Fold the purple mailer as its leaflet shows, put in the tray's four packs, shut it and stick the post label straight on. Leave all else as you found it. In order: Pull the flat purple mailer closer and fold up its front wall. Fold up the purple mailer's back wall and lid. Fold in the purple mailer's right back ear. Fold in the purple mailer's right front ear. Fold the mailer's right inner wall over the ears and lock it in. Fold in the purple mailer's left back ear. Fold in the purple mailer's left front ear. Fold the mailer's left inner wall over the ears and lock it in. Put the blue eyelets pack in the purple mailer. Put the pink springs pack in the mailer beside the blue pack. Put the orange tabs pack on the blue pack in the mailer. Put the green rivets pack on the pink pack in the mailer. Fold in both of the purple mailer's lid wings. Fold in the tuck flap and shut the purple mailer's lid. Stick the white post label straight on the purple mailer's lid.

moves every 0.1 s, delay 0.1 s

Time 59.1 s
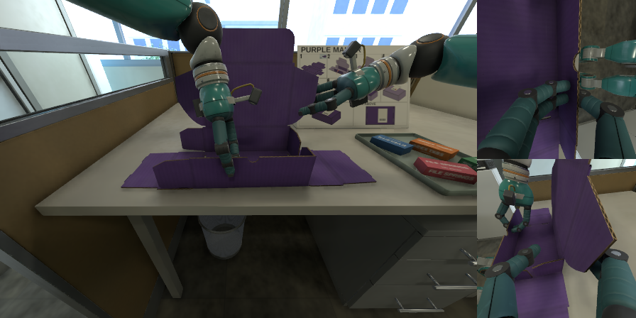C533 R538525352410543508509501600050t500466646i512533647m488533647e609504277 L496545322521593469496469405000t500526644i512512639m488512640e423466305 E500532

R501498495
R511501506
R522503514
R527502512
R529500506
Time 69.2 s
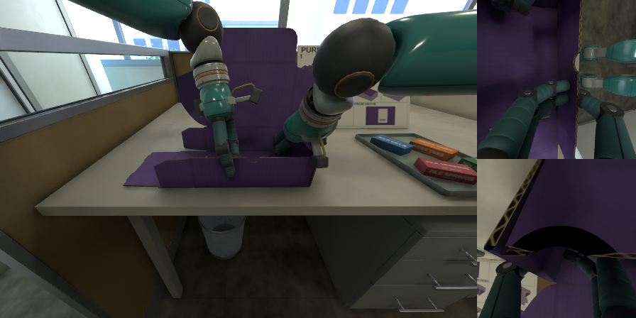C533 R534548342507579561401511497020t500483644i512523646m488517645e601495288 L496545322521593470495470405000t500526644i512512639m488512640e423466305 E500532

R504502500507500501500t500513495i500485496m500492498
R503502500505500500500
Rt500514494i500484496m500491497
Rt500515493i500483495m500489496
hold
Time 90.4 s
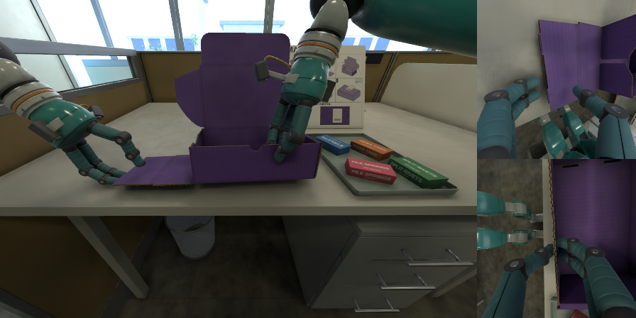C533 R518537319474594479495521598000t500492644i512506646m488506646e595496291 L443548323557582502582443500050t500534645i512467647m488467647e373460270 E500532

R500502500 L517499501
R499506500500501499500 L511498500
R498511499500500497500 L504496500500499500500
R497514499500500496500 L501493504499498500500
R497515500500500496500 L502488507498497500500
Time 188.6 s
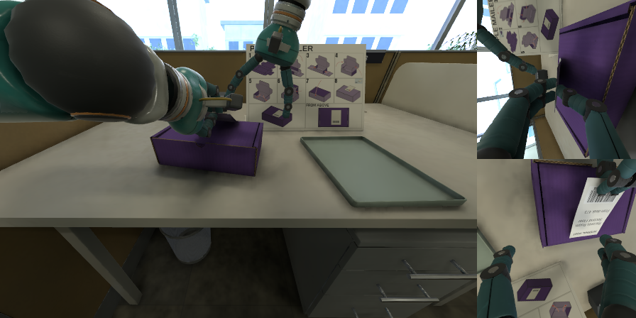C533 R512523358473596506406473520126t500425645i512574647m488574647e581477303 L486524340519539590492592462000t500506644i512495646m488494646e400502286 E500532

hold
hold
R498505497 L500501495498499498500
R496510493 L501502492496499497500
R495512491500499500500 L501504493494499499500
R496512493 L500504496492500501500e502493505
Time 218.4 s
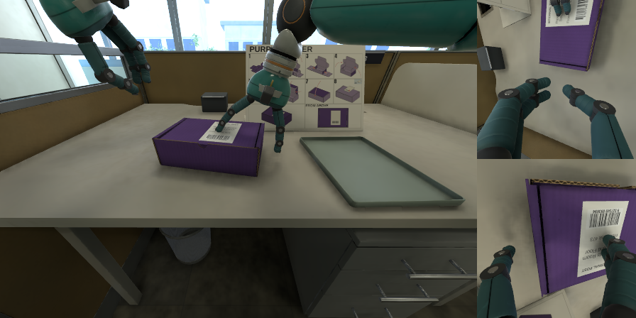C533 R507542348470595506406469516126t500425645i512579644m488580644e584488299 L448509345518588545488547413018t500518646i512483647m488483647e378478277 E500532

R499501499i500493503m500493503
R499493498i500492504m500491504
R498488493i500492504m500491504
R498486488i500494503m500493503
R498490484i500499500m500499500
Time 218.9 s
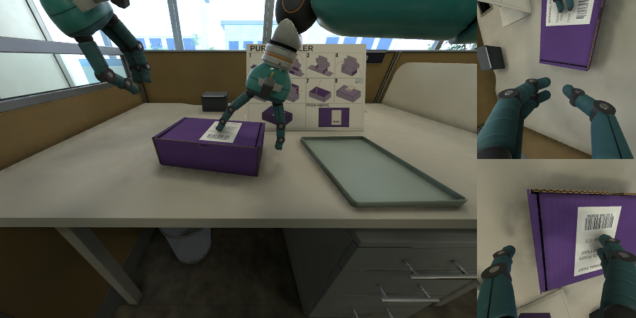C533 R507538345472596505405472516126t500425645i512572648m488572647e584487300 L448509345517588545488547413018t500518646i512483647m488483647e379478277 E500532

R497497482i500502499m500502499
R497504484
R498508489
R500512495
R500515499
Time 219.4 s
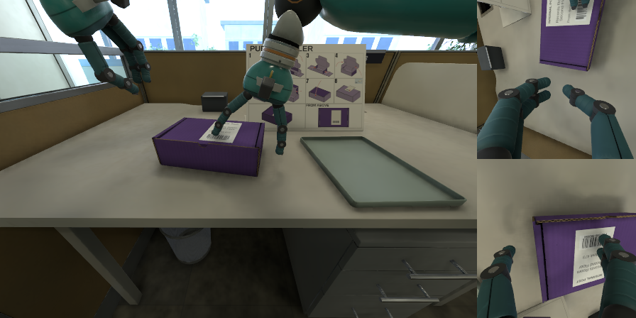C533 R506539338473596505405472516126t500425646i512573647m488573647e586488299 L448509345517588545488547413018t500518646i512483647m488483647e379478277 E500532

R500515500
R500515500
R500513499
hold
Ri500494502m500494503
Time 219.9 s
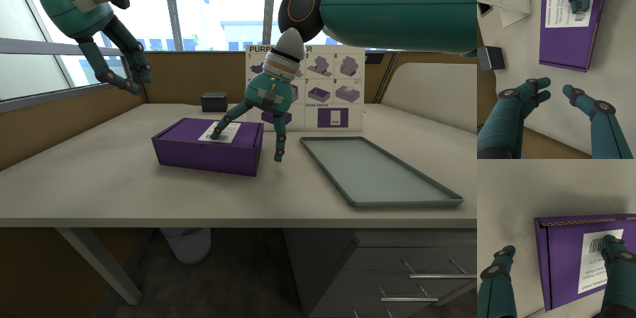C533 R506542338469595506406469515126t500425646i512578645m488579644e587491297 L448509345517588545488547413018t500518646i512483647m488483647e378478277 E500532

Rm500493504
Ri500493503m500492504
Ri500492503m500491504
Rm500490504
Ri500491504m500490504
Rm500489504
Ri500491504m500489504 L498500502
Rm500489504
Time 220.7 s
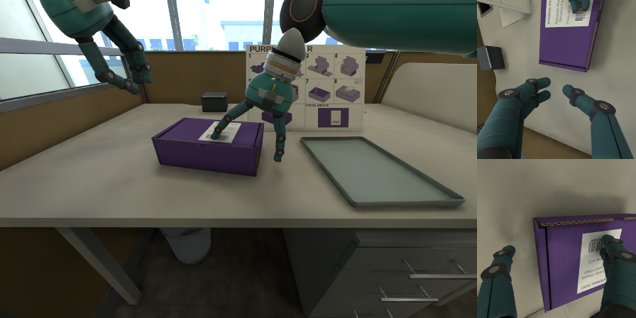C533 R505542338468595506407468515126t500425645i512576646m488577645e588491297 L448509345517588545488547413018t500518646i512483647m488483647e379478277 E500532

Ri500491504m500488504 L499501501
Ri500490504
hold
R501506498498501494500m500488505 Lt500507500i500493500m500492500
R500498496498503494500m500488505 Lt500516500i500484500m500484500
R500489495498504495500i500490503m500488505 Lt500520500i500480500m500480500
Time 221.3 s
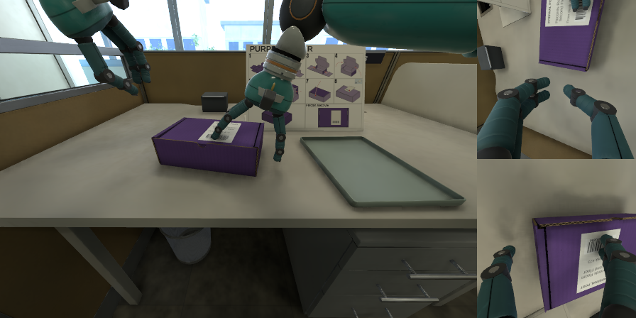C533 R505541337469595506407468517126t500425646i512575647m488575646e588491297 L447509345517588545488547413024t500521646i512480647m488480647e379478277 E500532

R500482497499502496500m500489504
R505476497i500499500m500495501e502483504 Lt500508499
R512471493i500506498m500506498e512481501
R520472489i500508498m500509497
R526477486i500506498m500509497
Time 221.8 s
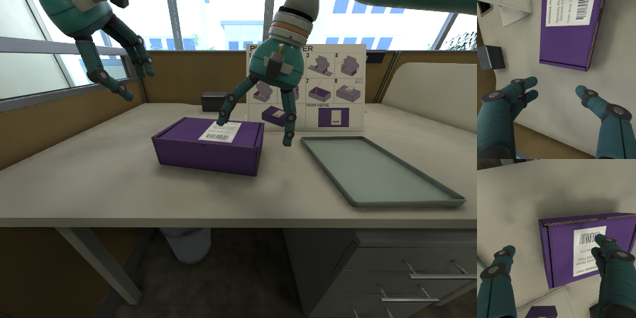C533 R509529334473596506406472520126t500425646i512569648m488567649e590484298 L447509345517588545488547413059t500539645i512462647m488463647e379478277 E500532

R530482484
R532487483
R533488483
R533489483
R525491487
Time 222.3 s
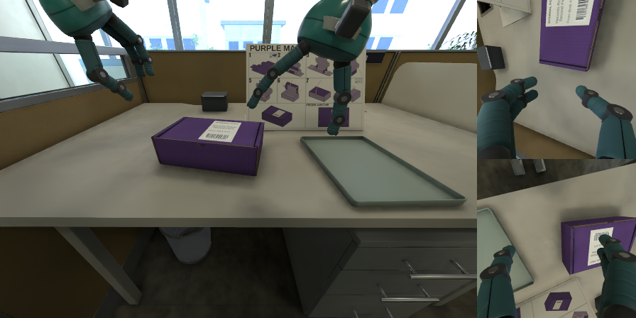C533 R526520325473596506406472520126t500425645i512573647m488574647e606478291 L447509345517588545488547413059t500539645i512462647m488463647e378478277 E500532

R512496494
R502500499
hold
hold
hold
hold
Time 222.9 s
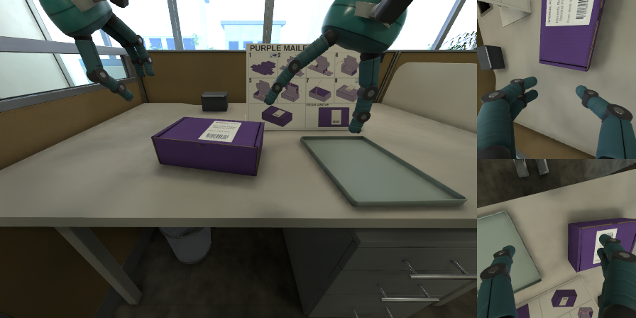C533 R531518323473596506406472520126t500425645i512574647m488574647e612476286 L447509345517588545488547413059t500539645i512462647m488463647e379478277 E500532

L501500499
hold
hold
hold
hold
hold
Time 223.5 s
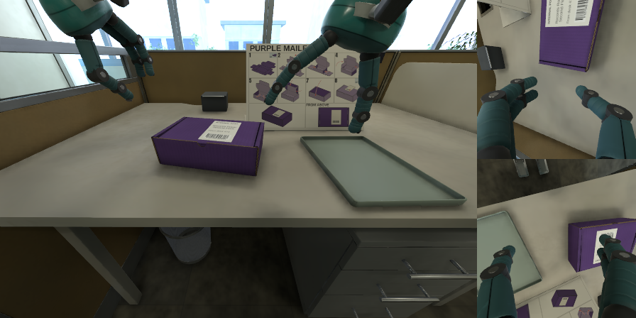C533 R531518323473596506406473520126t500425645i512574647m488574647e612476286 L448509344517588545488547413059t500539645i512462647m488463647e379478277 E500532

hold
hold
hold
hold
hold
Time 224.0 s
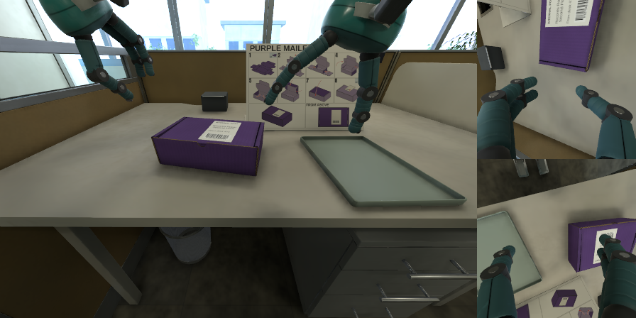C533 R531518323473596506406473520126t500425645i512574647m488574647e612476286 L448509344517588545488547413059t500539645i512462647m488463647e379478277 E500532

done
